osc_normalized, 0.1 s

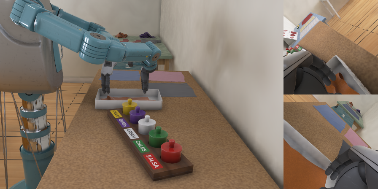R 530 -157 67, 0 0 -100, 20 98 0, 28, tips 15 25 124, 21 68 126, 4 69 126. L 351 -132 66, 0 0 -100, 21 98 0, 28, tips 15 -26 124, 21 -69 125, 4 -69 125. Base. Camera 228 -1358 458, 22 92 -32, 97 -22 3

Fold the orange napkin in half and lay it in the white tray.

[-0.007, 0.030, -0.043, 0.000, 0.000, 0.000, 0.41, 0.000, 0.000, 0.000, 0.000, 0.000, 0.000, 0.000, 0.000, 0.000, -0.004, 0.009, -0.044, 0.000, 0.000, 0.000, 0.41, 0.000, 0.000, 0.000, 0.000, 0.000, 0.000, 0.000, 0.000, 0.000, 0.000, 0.000, 0.000]
